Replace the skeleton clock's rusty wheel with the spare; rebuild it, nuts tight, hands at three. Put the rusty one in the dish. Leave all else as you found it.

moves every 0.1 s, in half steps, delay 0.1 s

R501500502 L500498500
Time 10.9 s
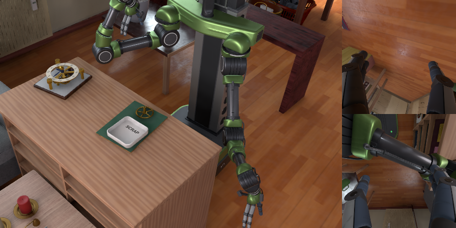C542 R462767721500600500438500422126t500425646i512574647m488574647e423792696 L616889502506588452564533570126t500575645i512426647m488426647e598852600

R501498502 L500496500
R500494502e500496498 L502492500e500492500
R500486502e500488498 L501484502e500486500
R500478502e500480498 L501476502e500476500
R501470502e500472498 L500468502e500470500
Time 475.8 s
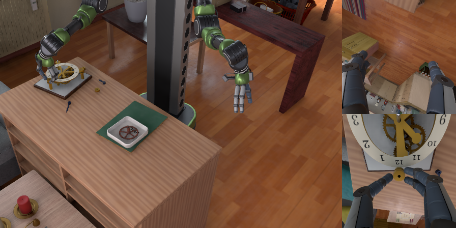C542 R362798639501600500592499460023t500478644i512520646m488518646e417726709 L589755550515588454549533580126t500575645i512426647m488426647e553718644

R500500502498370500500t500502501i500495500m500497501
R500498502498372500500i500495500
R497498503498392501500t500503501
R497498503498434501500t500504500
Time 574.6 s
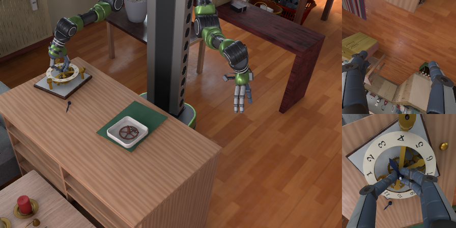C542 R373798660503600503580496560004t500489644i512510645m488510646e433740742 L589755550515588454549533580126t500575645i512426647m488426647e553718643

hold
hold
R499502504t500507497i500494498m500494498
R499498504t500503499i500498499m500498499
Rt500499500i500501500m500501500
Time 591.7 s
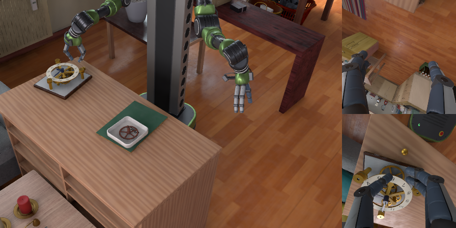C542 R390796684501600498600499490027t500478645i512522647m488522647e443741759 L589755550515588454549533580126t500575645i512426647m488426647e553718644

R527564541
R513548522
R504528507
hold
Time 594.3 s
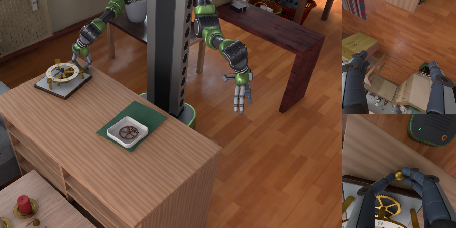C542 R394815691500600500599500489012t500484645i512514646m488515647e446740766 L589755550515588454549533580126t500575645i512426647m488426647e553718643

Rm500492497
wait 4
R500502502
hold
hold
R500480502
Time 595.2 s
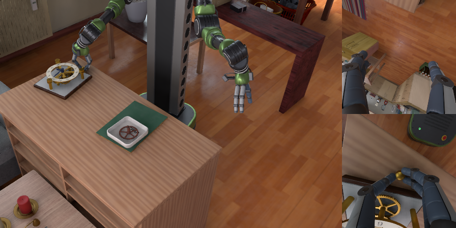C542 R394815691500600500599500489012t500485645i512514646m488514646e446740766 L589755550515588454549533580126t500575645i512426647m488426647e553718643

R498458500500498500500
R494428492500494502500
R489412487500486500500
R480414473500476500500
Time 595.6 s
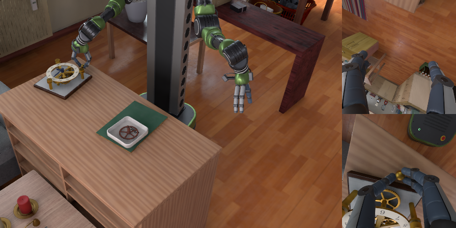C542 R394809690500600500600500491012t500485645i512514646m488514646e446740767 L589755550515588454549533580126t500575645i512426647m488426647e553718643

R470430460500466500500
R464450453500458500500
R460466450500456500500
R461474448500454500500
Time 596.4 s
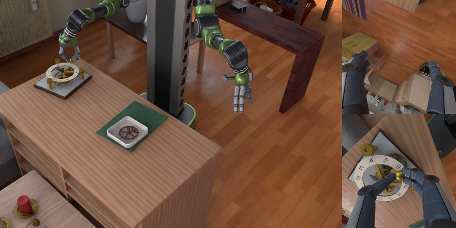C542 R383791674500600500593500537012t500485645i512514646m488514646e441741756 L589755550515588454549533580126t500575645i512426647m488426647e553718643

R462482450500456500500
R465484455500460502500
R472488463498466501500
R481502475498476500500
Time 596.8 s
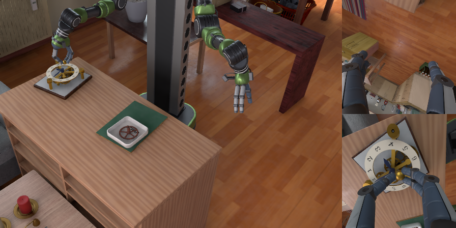C542 R376787664500600501580500561012t500485645i512514646m488514646e436740748 L589755550515588454549533580126t500575645i512426647m488426647e553718643

R489516487498486500500
hold
R498508501
hold
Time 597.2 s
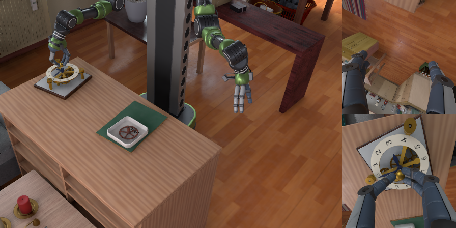C542 R374789661500600500572500569012t500485645i512514646m488514646e434740745 L589755550515588454549533580126t500575645i512426647m488426647e553718644

hold
hold
R500500502
R500504502
R501508502
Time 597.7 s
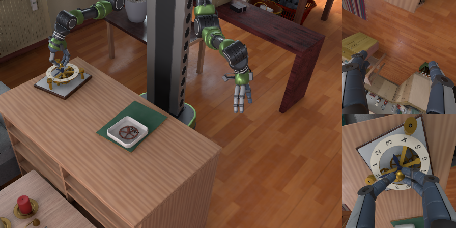C542 R374789661500600499572501569012t500485645i512514646m488514646e434740745 L589755550515588454549533580126t500575645i512426647m488426647e553718644

R501510502
R500512502
R500512502
R500510502
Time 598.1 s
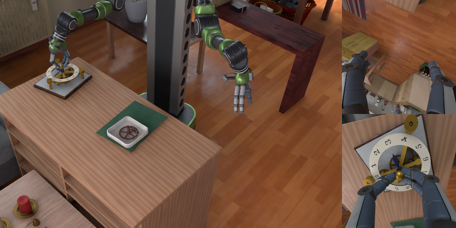C542 R374791660500600499572501569012t500485645i512514646m488514646e434740745 L589755550515588454549533580126t500575645i512426647m488426647e553718643

R500510502
hold
hold
R501500502
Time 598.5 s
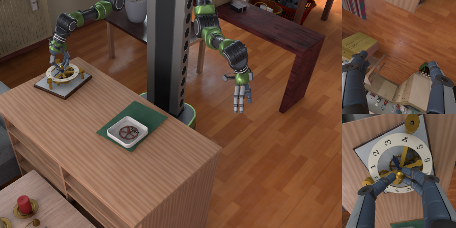C542 R374793660500600499572501569011t500485645i512514646m488514646e434740745 L589755550515588454549533580126t500575645i512426647m488426647e553718643

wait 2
R501500504500544498500t500513495i500489496m500489496
R501500504500588498500t500515494i500487495m500487496
R501500504500620500500m500488495
R501500504501630502500t500516493
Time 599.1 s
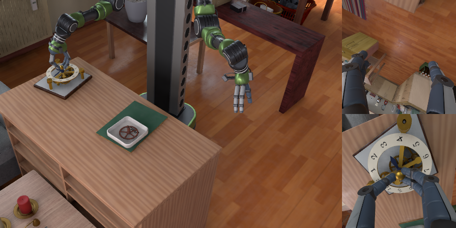C542 R374793661501600500586500552011t500485645i512513646m488513646e434740744 L589755550515588454549533580126t500575645i512426647m488426647e553718643

R501500504501634502500i500489495
R501500502502636500500
R501498502500636500500
R501498502502630500500t500513495i500492497m500491497
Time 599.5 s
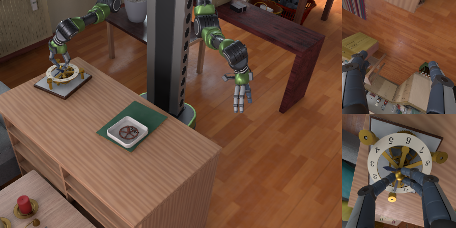C542 R374793661500600499596500474010t500485645i512512646m488513646e430738734 L589755550515588454549533580126t500575645i512426647m488426647e553718644

R501500504502592500500t500505498i500497499m500497499
R501502502502542500500t500499500i500501500m500501500
R500504502500472500500t500498500i500502500m500502500
R500504502500416500500t500497500i500503500m500503500
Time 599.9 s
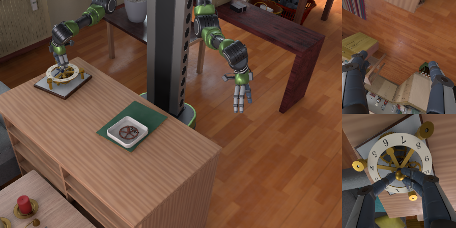C542 R374793661500600500565500424012t500484645i512513646m488514646e425735725 L589755550515588454549533580126t500575645i512426647m488426647e553718644

R498502501500382500500t500497500i500504500m500504500
R498498501500370500500t500495500i500506500m500506500
R498498501500368500500t500495500i500506500
R500498502500366502500t500503501i500498501m500498501
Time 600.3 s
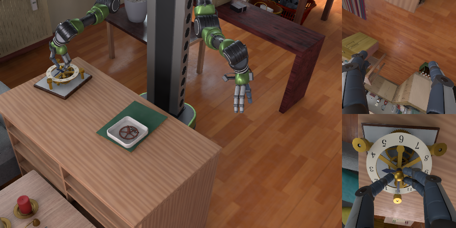C542 R374794661501600500597499475020t500480645i512517646m488518646e430738734 L589755550515588454549533580126t500575645i512426647m488426647e553718644

R500500502498368501500
R498498501498374501500t500505500
R498498501498410501500t500502499i500499499m500499499
R498498501498456501500t500506497i500496498m500496498
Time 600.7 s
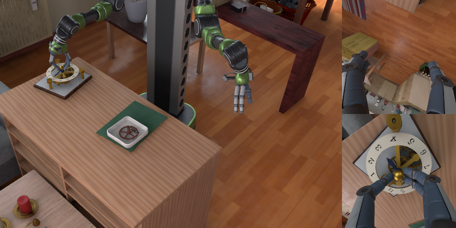C542 R374794661501600501589499546019t500481646i512517647m488517647e434740744 L589755550515588454549533580126t500575645i512426647m488426647e553718644

R499500504498522500500t500513495i500490497m500490497
R499500504500576500500t500514495i500489497m500490497
R499498504500612500500t500507498i500495499m500496499
R499498504500628500500t500509497i500495498m500496499
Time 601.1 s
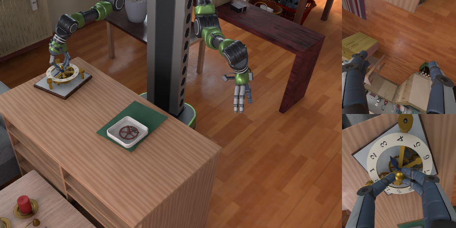C542 R374794661500600500584500554010t500485644i512513646m488512645e434740744 L589755550515588454549533580126t500575645i512426647m488426647e553718643

R499498504500634502500t500511496i500494497m500495498
R499498504501636502500t500512495i500492497m500493497
R501498504501636502500t500514495i500491497m500492497
R501498504502634500500t500513495
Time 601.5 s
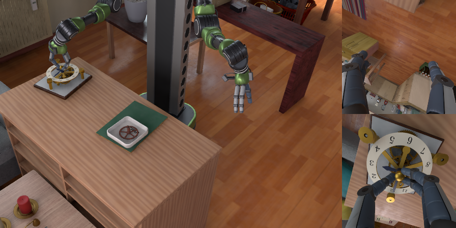C542 R374794661500600499597499478010t500485645i512513646m488512645e430738735 L589755550515588454549533580126t500575645i512426647m488426647e553718644

R501498504502602500500t500506498i500496499m500496499
R501498504502554500500t500499500i500501500m500501500
R501498504502486500500t500498500i500502500m500502500
R500498502500426498500t500497500i500503500m500503500
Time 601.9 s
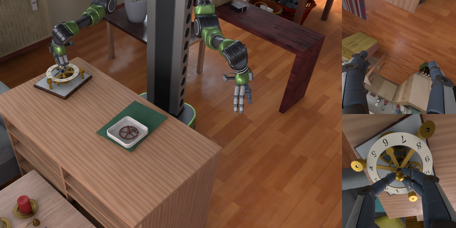C542 R374794661499600500565500424012t500484645i512513646m488513646e425735725 L589755550515588454549533580126t500575645i512426647m488426647e553718644

R500498502500386498500t500496500i500504500m500504500
R498498501500370500500t500495500i500506500m500506500
R498500501500366502500
R498500501498366501500t500500501i500499501m500500501
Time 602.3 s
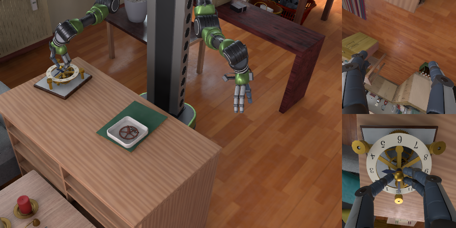C542 R374794661501600500592499461019t500480645i512517646m488516646e430738733 L589755550515588454549533580126t500575645i512426647m488426647e553718644

R500500502498368501500t500504501i500496501m500497501
R500498500498372500500
R498498500498402501500t500505500i500496500m500496500
R496498501498446501500t500504499i500497499m500498500
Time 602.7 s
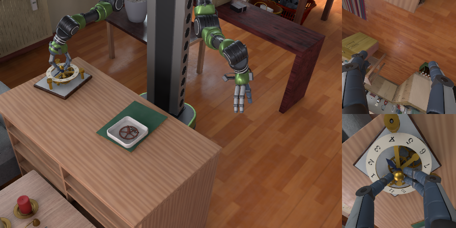C542 R374794661501600501586499551019t500481646i512517647m488517647e434740743 L589755550515588454549533580126t500575645i512426647m488426647e553718644

Rt500509496i500492497m500493498
Rt500511495i500489496m500492497
Rt500505498i500494498m500496499
Rt500506498i500494498m500496499
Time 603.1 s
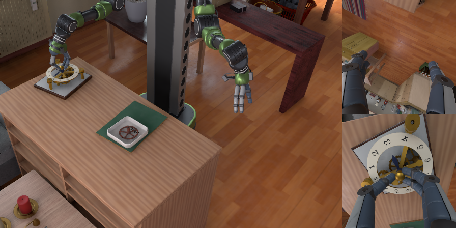C542 R374794660500600500572500570011t500485644i512514646m488513646e434740745 L589755550515588454549533580126t500575645i512426647m488426647e553718643

Rt500507497i500493497m500495498
Rt500509496i500492497m500494497
hold
Rt500510497m500494498
R501496504t500510496i500491497m500493498
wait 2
R500496502500506500500t500512495i500490496m500492497
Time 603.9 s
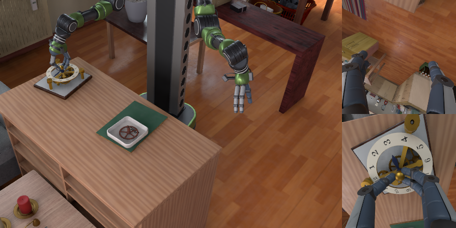C542 R374794661500600500572500569010t500485645i512513646m488513646e434740745 L589755550515588454549533580126t500575645i512426647m488426647e553718644

R499496504500542500500t500513495m500491497
R501496504500586500500t500512495m500492497
R501496504500618500500i500491497m500493497
R499496504500630502500t500511495i500492497
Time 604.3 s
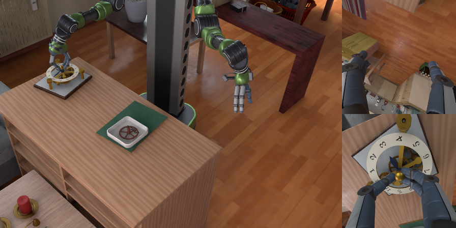C542 R374794661501600500581499559010t500485645i512513646m488512646e434740744 L589755550515588454549533580126t500575645i512426647m488426647e553718644

R499496506500634502500
R501496506501634502500t500510496i500493497m500495498
R501496504501634502500t500511496i500492497m500494498
R501496504502628500500t500509497i500494498m500494498
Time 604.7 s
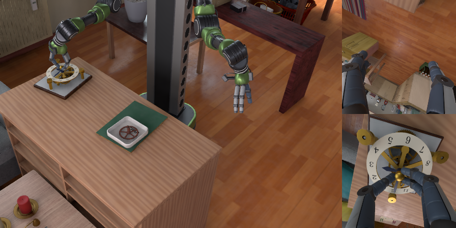C542 R374794661501600499596499473010t500485644i512512646m488512646e430738734 L589755550515588454549533580126t500575645i512426647m488426647e553718644

R501494504502592500500t500504499i500498499m500498499
R501494504502540500500t500499500i500501500m500501500
R501496504500472500500t500498500i500502500m500502500
R500496502500416500500t500497500i500503500m500503500
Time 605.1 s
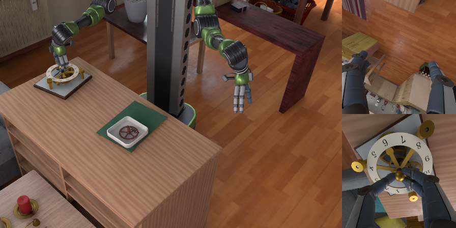C542 R374794661500600500565500424012t500484645i512514646m488513646e425735725 L589755550515588454549533580126t500575645i512426647m488426647e553718644

R500498502500380500500t500496500i500504500m500504500
R500498502500368500500t500494500i500506500m500507500
R498500501500366500500i500505500
R498500500498366500500t500503500i500497500m500497500
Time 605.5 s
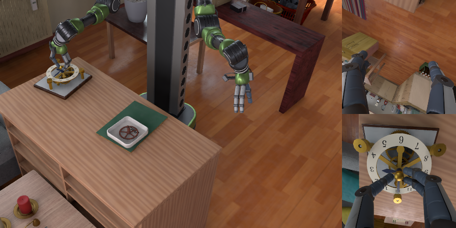C542 R374793661500600500594500465019t500480645i512517646m488517646e430738734 L589755550515588454549533580126t500575645i512426647m488426647e553718644

R498500500498368501500t500504500m500496500
R498498501498374501500
R498498501498410501500t500504500i500497500m500497500
R498498501498456501500t500501500i500499500m500501500
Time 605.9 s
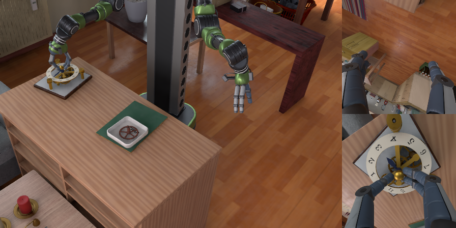C542 R374794661501600501584499554018t500481645i512516646m488516646e434740744 L589755550515588454549533580126t500575645i512426647m488426647e553718643

R499500504498522500500t500505498i500496498m500496499
R499500504500576500500t500509496i500492497m500493498
R499500504500612500500t500507498i500494499m500495499
R499498504500628502500t500507498i500495499m500496499
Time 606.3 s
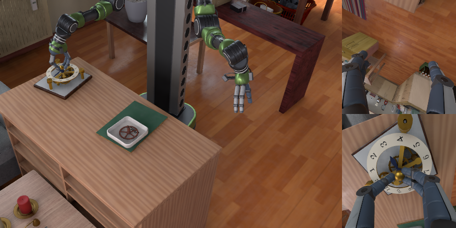C542 R374794661501600500584499554013t500483644i512513645m488513645e434740744 L589755550515588454549533580126t500575645i512426647m488426647e553718643

R499498504500634502500t500509497i500494498m500496498
R499498504501634502500t500511496i500493497m500494498
R499498504502634500500t500512495i500492497m500493497
R501496504502632500500
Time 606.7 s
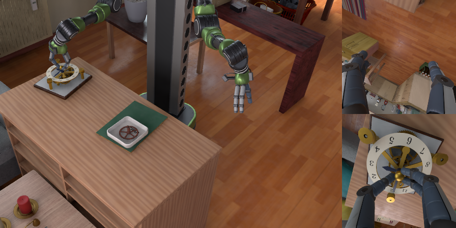C542 R374794661500600499599499487011t500484644i512512646m488513645e430738735 L589755550515588454549533580126t500575645i512426647m488426647e553718644

R501496504502600500500t500505498i500497499m500497499
Rt500499500i500501500m500501500
R499498504500484500500t500498500i500502500m500502500
R500498502500426500500t500497500i500503500m500503500
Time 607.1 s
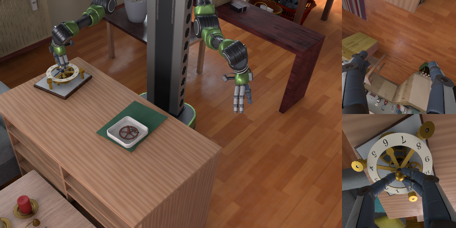C542 R374794661500600500565500424012t500484644i512513646m488513645e425735725 L589755549515588454549533580126t500575645i512426647m488426647e553718644

R500498502500386500500t500496500i500504500m500504500
R500498502500370500500t500496500
R498498501498366500500i500503500m500503500
R498500501498366500500t500499501i500500501m500501501
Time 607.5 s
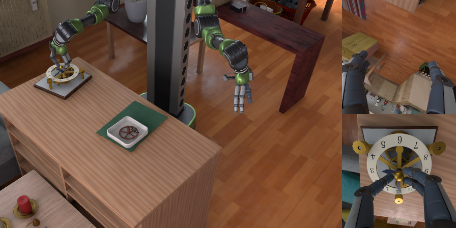C542 R374793661501600501596500471020t500479644i512517646m488517645e430738733 L589755550515588454549533580126t500575645i512426647m488426647e553718644

R498500500498368501500t500503501i500496501m500497501
R500500500498372501500m500497501
R498498500498402501500t500504500i500497500m500496500
R498498501498446501500t500501500m500499500
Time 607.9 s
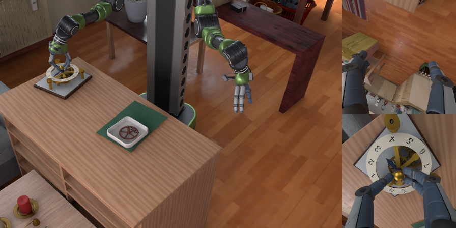C542 R374794661501600501591499542020t500480645i512516647m488517646e434740743 L589755550515588454549533580126t500575645i512426647m488426647e553718644

Rt500506498i500494498m500496499
Rt500510496i500490496m500493497
Rt500507497i500493497m500495498
Ri500493498
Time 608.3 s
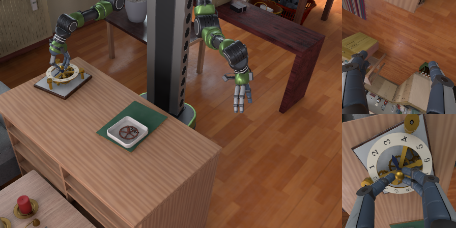C542 R374793661500600500572500569012t500484645i512514647m488513646e434740745 L589755550515588454549533580126t500575645i512426647m488426647e553718643

Rt500507497i500492497m500496498
Rt500509497i500490497m500494498
R499498504500526500500
R499498504500570500500
R499498504500606500500
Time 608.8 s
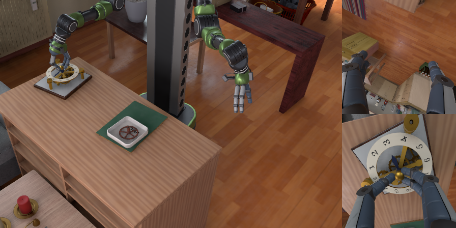C542 R374794661500600500575500567011t500484644i512513646m488512645e434740745 L589755550515588454549533580126t500575645i512426647m488426647e553718643

R499498504500626502500
R499498504500632502500t500512495i500491496m500494498
R499496504500634502500t500513495i500490496m500493498
R499496506500634502500t500515494i500489495m500492497
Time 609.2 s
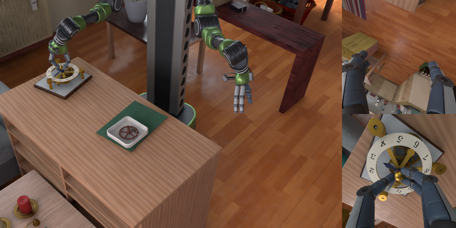C542 R374794661500600500600500502011t500484644i512512646m488512645e432739738 L589755550515588454549533580126t500575645i512426647m488426647e553718644

R501496506500634500500
R501496504502608500500t500507497i500494498m500495498
R501496504502562500500t500499500i500499500m500499500
R501498504502498500500t500498500i500501500m500501500
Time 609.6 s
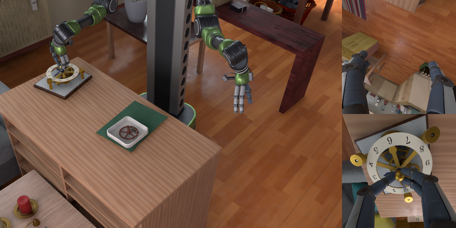C542 R374794661500600499576500435010t500485644i512512646m488512646e426735726 L589755550515588454549533580126t500575645i512426647m488426647e553718644

R499498504500436500500t500497500i500502500m500503500
R500498502500392500500t500497500i500503500m500504500
R500498502500372500500t500495500i500508499m500507500
R498500501500366500500i500507500m500507501
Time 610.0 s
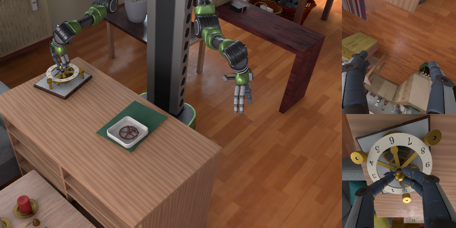C542 R374794661500600500585500448016t500481645i512515647m488515646e428736730 L589755550515588454549533580126t500575645i512426647m488426647e553718644

R498500501498364500500t500498501
R498500500498366500500t500503501i500496501m500496501
R498498500498368501500i500495500m500495500
R498498500498392501500t500505500i500494500m500494500
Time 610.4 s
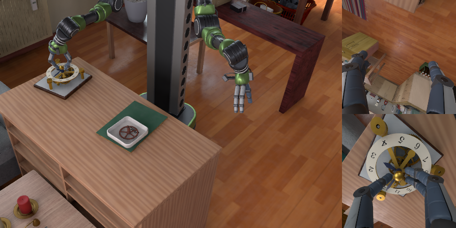C542 R374794661501600501596499528025t500478645i512520647m488520647e433739741 L589755550515588454549533580126t500575645i512426647m488426647e553718644

R498498501498436501500t500505500
R498498501498494501500t500504499i500496499m500497499
R499500504498556500500t500509496i500492497m500492497
R501500504498600500500t500509496i500491497m500492497
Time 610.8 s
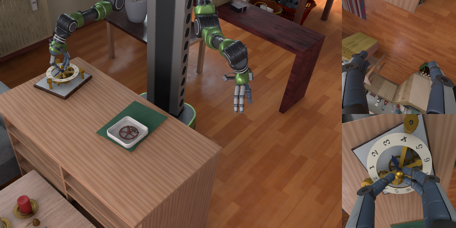C542 R374793661500600500574500567015t500483646i512515647m488515647e434740745 L589755550515588454549533580126t500575645i512426647m488426647e553718643

R499498504500624502500i500493498
R499496504500632502500t500511496i500493498m500494498
R499496504501634502500t500513495i500492497m500492497
R499496506501634502500t500515494i500490496m500491497
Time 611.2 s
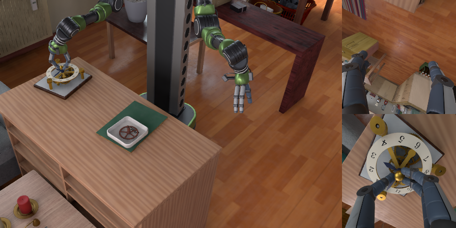C542 R374794661501600500600499506011t500484645i512513646m488512646e432739739 L589755550515588454549533580126t500575645i512426647m488426647e553718643

R501496504502634500500
R501496504502616500500t500509497i500494498m500494498
R501496504502572500500t500501500i500499500m500499500
R499496504500514500500t500498500i500501500m500501500
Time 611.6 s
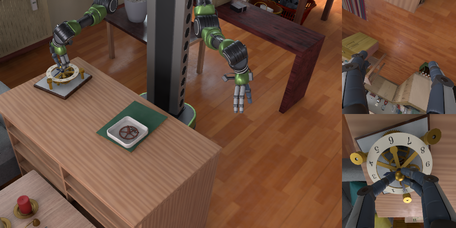C542 R374794661500600500573500432010t500485645i512512646m488512646e426735727 L589755550515588454549533580126t500575645i512426647m488426647e553718644

R499498504500448500500t500497500i500503500m500502500
R500498502500400500500t500497500i500504500m500503500
R500500502500374500500t500495500i500507500m500507500
R498498501500366500500t500495500m500507500
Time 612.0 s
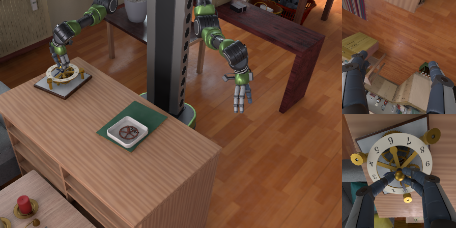C542 R374794661500600500583500445016t500481645i512515646m488515646e428736729 L589755550515588454549533580126t500575645i512426647m488426647e553718644

R498500501500366500500t500498500
R498500500498366501500t500504500i500495500m500496500
R500500500498370501500t500504500i500495500m500496500
R498498501496386501500t500504500i500495500m500496500
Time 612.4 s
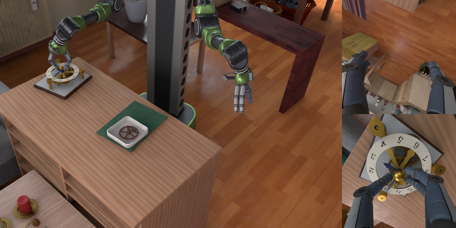C542 R374794661501600501597499524024t500478645i512520647m488520646e433739740 L589755550515588454549533580126t500575645i512426647m488426647e553718644

R498498501498426501500t500504500i500497500m500496500
Rt500502499i500498499m500499499
Rt500508497i500493498m500494498
Rt500512495i500490496m500491497
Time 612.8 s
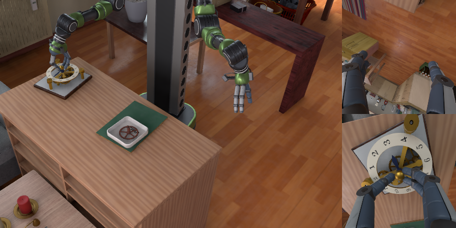C542 R374794661500600500572500570015t500483645i512515647m488515646e434740745 L589755550515588454549533580126t500575645i512426647m488426647e553718643

Rt500507498i500494498m500495499
hold
Rt500507497i500493497m500495498
R499498504498514500500t500509497m500493498
R499498504500554500500i500492497
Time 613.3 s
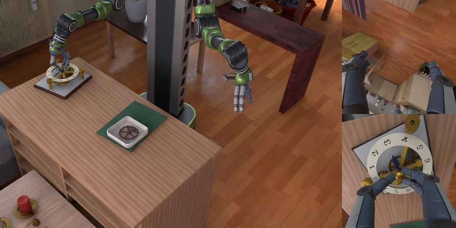C542 R374794661500600500572500570012t500484644i512514646m488513646e434740745 L589755550515588454549533580126t500575645i512426647m488426647e553718643

R501498504500594500500
R499498504500620500500t500511496
R499498504500630502500i500493498
R499498504500634502500t500513495i500492498m500493497
